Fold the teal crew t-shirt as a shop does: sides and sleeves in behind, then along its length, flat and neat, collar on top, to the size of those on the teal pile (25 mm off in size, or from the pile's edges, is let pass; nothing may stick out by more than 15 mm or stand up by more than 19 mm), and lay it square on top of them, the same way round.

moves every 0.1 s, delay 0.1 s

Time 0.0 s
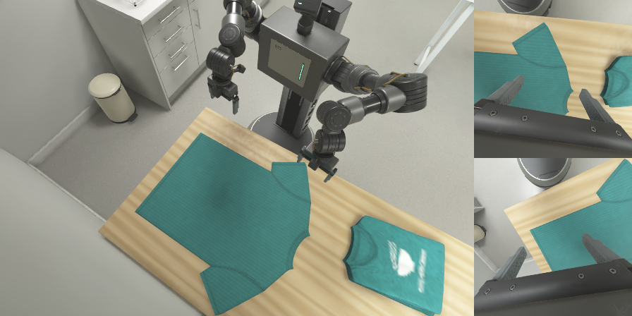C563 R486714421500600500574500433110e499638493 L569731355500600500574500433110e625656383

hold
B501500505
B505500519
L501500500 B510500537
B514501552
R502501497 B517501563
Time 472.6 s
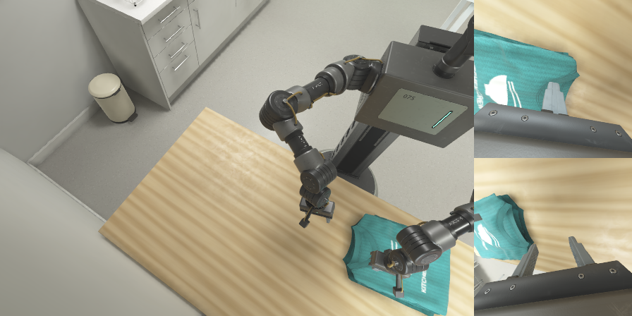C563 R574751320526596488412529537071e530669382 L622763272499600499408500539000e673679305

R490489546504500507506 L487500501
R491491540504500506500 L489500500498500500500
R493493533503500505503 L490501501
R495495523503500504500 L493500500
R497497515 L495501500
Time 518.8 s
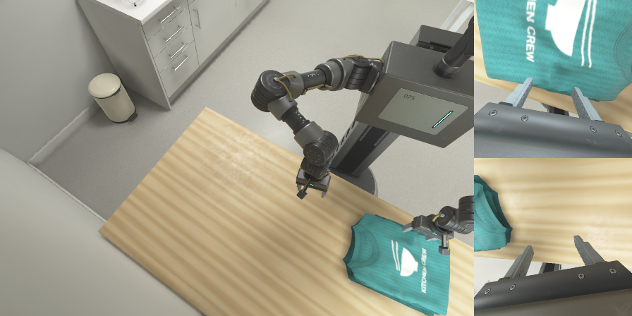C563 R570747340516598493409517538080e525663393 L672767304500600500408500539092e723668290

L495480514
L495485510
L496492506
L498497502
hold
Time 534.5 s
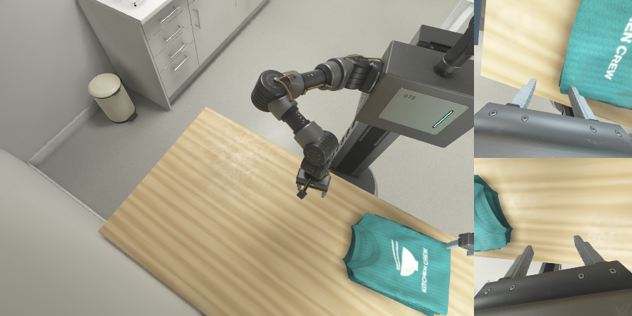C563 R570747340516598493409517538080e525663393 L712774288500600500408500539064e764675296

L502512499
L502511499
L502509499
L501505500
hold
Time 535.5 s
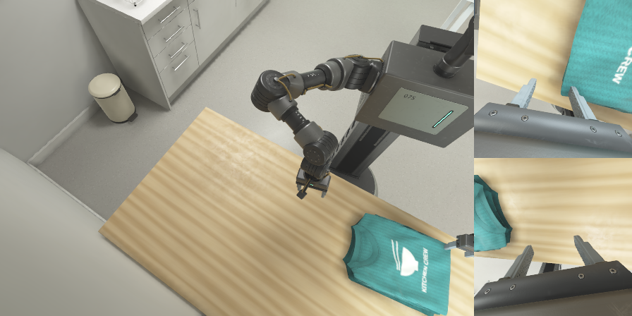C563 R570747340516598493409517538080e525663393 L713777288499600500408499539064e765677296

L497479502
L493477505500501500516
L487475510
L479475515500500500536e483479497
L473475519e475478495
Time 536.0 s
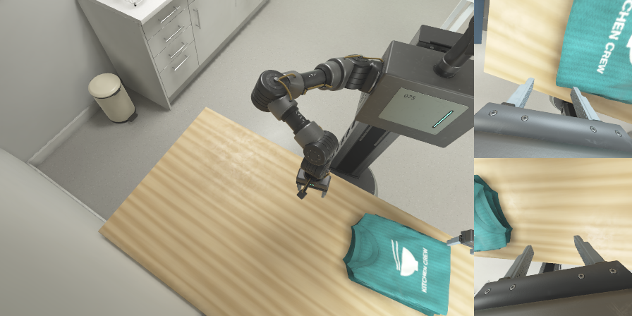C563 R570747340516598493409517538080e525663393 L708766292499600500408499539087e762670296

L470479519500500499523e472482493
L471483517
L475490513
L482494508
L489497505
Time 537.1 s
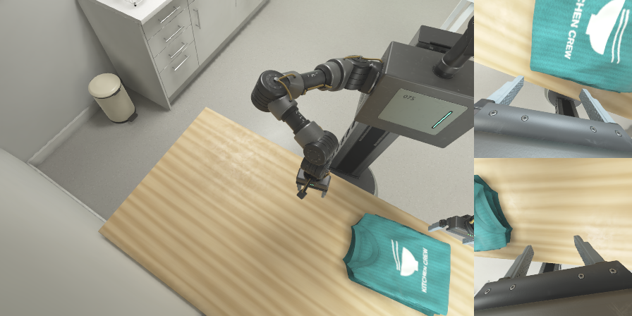C563 R570747340516598493409517538080e525663393 L694759299500600500408500539110e749664293

L482496509
L478495510
L476495511
L476495511
L480495510
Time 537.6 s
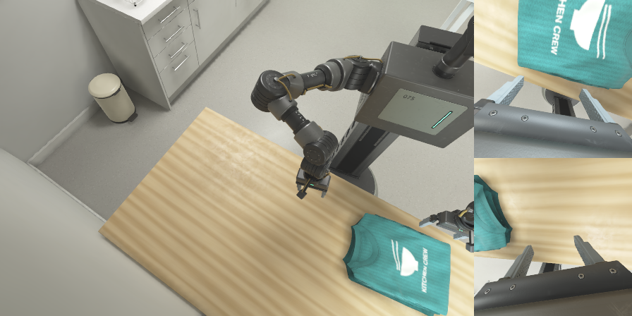C563 R570747340516598493409517538080e525663393 L684756304500600500408500539110e737662292

L485496507
L491498504
hold
hold
hold
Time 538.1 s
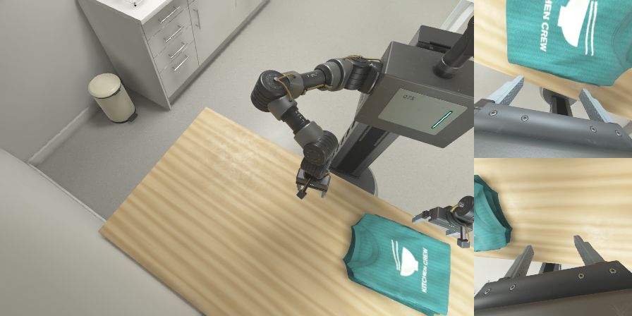C563 R570747340516598493409517538080e525663393 L679756306500600500408500539110e732661291

L502494502e502492502
L503487505
L505479507
L506476509
L506474509
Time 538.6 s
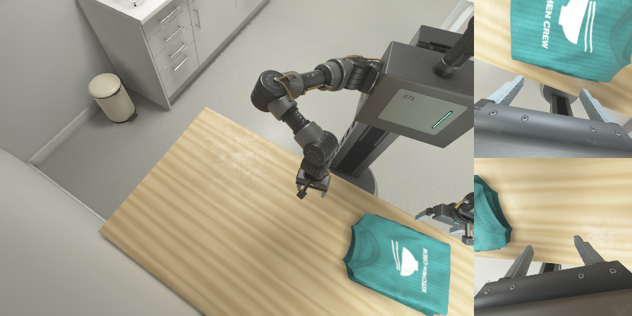C563 R570747340516598493409518538080e525663393 L681749309500600500408500539110e735655293

L506475509
L505478508
L504482507
L502490504
hold
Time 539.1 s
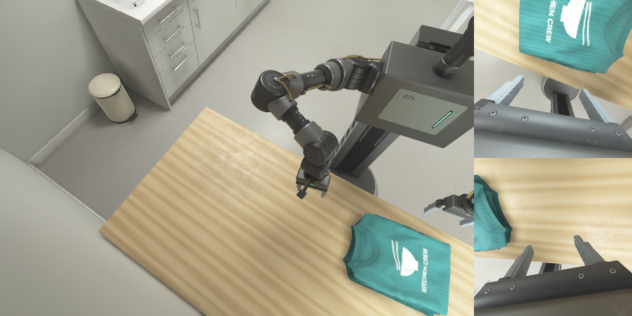C563 R570747340516598493409518538080e525663393 L683739312500600500408500539110e738649296

hold
hold
hold
hold
hold
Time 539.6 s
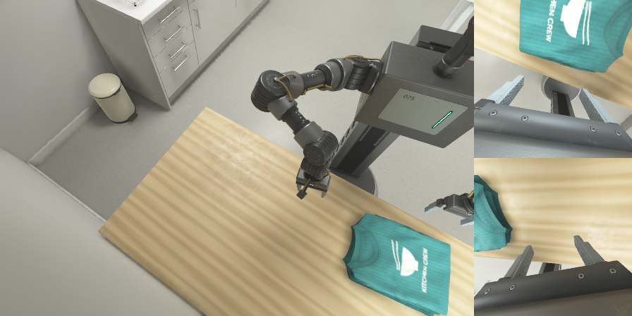C563 R570747340516598493409517538080e525663393 L683739312500600500408500539110e738649296

hold
hold
hold
hold
hold
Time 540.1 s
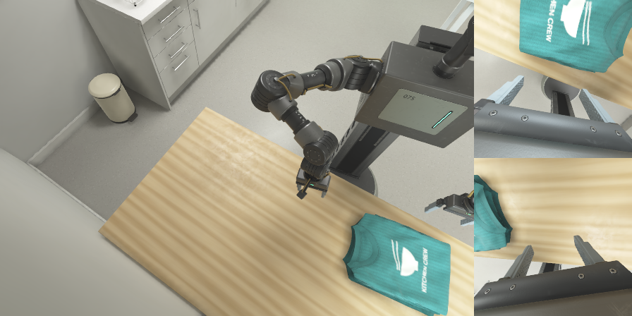C563 R570747340516598493409517538080e525663393 L683739312500600500408500539110e738649296

done
